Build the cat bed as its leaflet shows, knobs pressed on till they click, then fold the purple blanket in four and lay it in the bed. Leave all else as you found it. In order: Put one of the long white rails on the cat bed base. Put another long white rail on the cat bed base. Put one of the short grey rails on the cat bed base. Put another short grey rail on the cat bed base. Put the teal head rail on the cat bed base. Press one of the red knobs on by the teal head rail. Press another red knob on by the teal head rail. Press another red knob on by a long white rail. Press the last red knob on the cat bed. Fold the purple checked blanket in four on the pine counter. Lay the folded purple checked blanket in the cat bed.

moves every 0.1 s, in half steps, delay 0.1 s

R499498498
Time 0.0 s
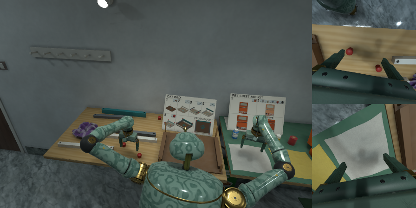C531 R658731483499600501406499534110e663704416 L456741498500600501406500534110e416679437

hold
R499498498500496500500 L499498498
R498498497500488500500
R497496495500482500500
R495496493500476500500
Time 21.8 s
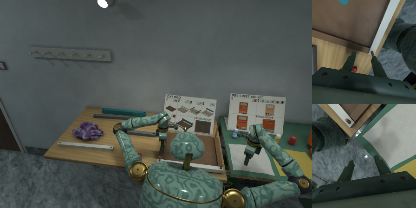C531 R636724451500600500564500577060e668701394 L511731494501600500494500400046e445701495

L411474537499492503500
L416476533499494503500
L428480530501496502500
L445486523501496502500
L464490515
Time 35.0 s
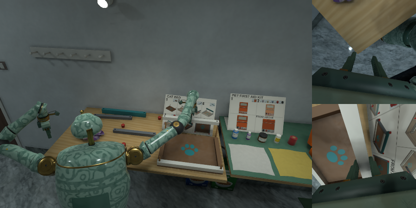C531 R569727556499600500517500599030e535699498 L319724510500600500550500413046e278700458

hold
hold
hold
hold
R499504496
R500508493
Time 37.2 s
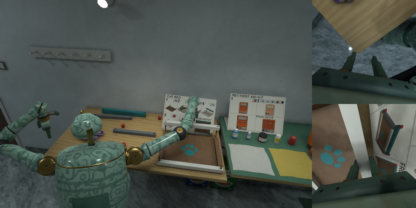C531 R570738554499600500517500599030e540707493 L319724510500600500550500413046e278700458

R502548499
R500550500
R499552498
R499550498
R499546498
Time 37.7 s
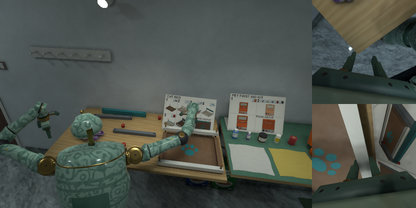C531 R571753554499600500517500599030e542715490 L319724510500600500550500413046e278700458

R499536498
R499524498
R499512498
hold
hold
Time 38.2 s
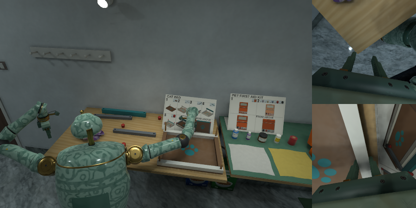C531 R571761554500600500517500599030e544718488 L319724510500600500550500413046e278700458

R502500499500498500517
hold
R499500498
hold
R499486498
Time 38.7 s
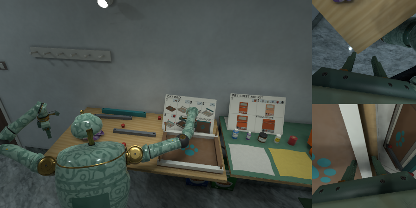C531 R570761554500600500516500599047e544718488 L319724510500600500550500413046e278700458

R499466498
R482444495500500500514
R456430492
R429434485
R410452482
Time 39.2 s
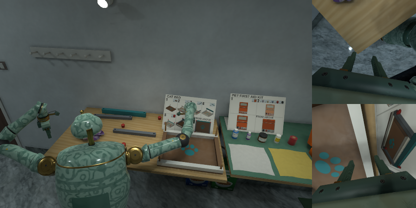C531 R564748553500600501516499599061e544717488 L319724510500600500550500413046e278700458

R399470480
R393484479
R390494478
R389498479
R389500484
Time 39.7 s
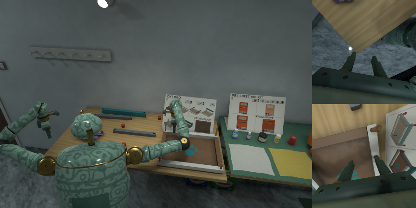C531 R535742548500600501516499599061e545719484 L319724510500600500550500413046e278700458

R389500491
R388500496
R389500501e483480543
R390500510e477478555
R390500517e470476562
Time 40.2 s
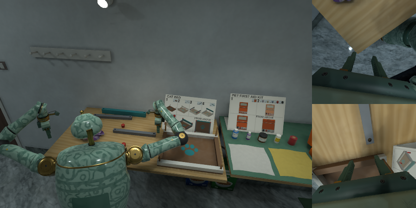C531 R505742548501600500516500599061e542715490 L319724510500600500550500413046e278701458

R392500523
R395502531
R394502536
R395504538
R400508537
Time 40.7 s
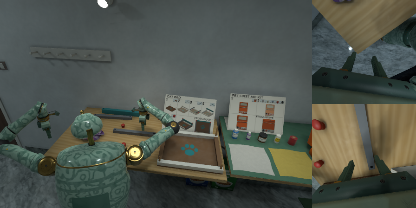C531 R476742557500600500516500599061e530708510 L319724510500600500550500413046e278701458

R408516536
R429522527
R455528516
R478522507
R494510502
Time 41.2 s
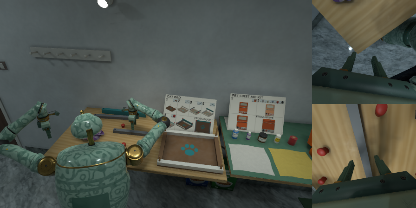C531 R458748564500600500516500599061e516708524 L319724510500600500550500413046e278701458

hold
hold
R499516498
R499536498
R502552499
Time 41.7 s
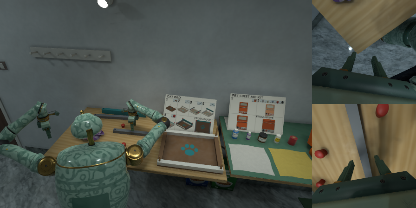C531 R457751565500600500516500599061e515710525 L319724510500600500550500413046e278701458

R502558499
R500548500
R500534500
R499516498
R501504497
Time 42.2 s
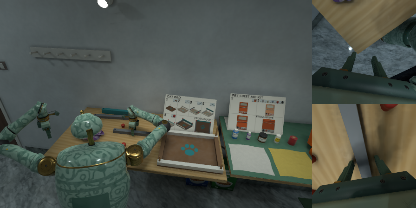C531 R457764565500600500516500599061e517717525 L319724510500600500550500413046e278701458

hold
R500498500500502500460
R500498500500502500460
R501498497500500500460
R501500497500500500471
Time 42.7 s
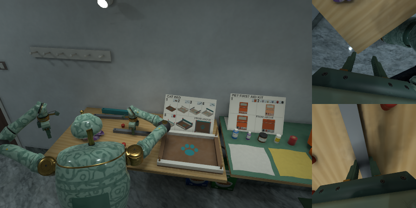C531 R457764565500600500517500599029e517717525 L319724510500600500550500413046e278701458

hold
hold
R500482500
R502460499
R509434499500504500500
R520418501502512499500
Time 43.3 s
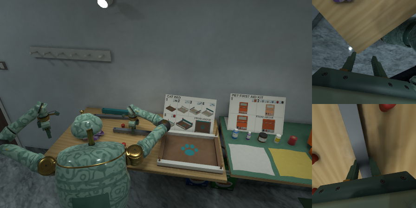C531 R457760565500600500517500599029e517715525 L319724510500600500550500413046e278701458

R533422502502522499500
R543432502500530500500
R549436500500532500500
R552436501499532498500
R552436501499532498500
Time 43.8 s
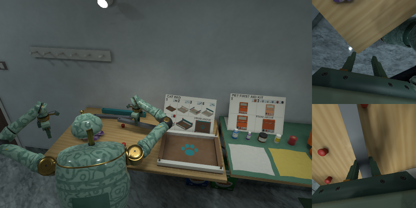C531 R467740565499600500538500592029e520706520 L319724510500600500550500413046e278701458

R550438502502532499500
R546444503502530499500
R539450500499526498500
R529462500499520498500
R520474501502514499500
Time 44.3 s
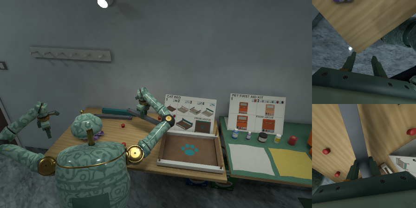C531 R480724565499600500563501578029e522698514 L319724510500600500550500413046e278701458

R510486500
hold
hold
hold
B501499495
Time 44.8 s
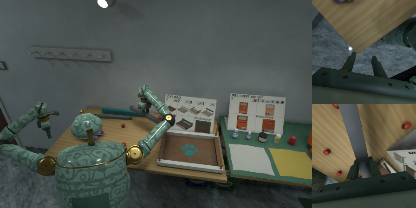C531 R482721565500600500568500574029e522696513 L319724510500600500550500413046e278701458

B502496483
B503493472
B503493472
B501496484
hold
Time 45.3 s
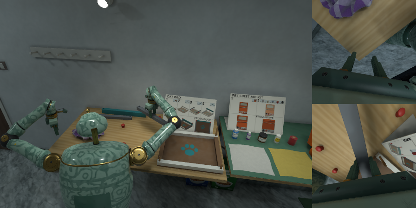C531 R497721562499600500573500568029e531696507 L329724519500600500543500410046e284701469

B500500498
B501499496
B501498495
B501498494
B501499493
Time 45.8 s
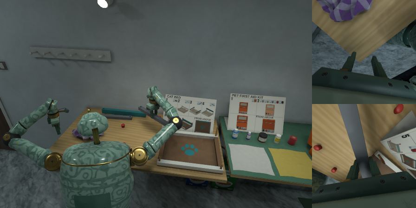C531 R499721561500600500574500567029e534696506 L331724520500600500542500409046e286701472

B501498491
B501497490
B501497489
B501497487
B501497486
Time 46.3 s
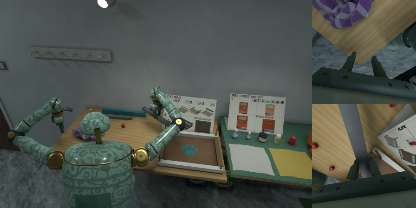C531 R506721558500600500577500564029e538696502 L336724524500600500539500408046e289701478

B502497486
B502496485
B502496484
B502496484
B502496483
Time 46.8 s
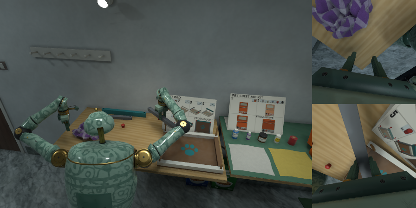C531 R516721554500600500580500560029e545696496 L345724530500600500533500406046e295701486

B502496483
B501496483
B501495483
B502495483
B502496483
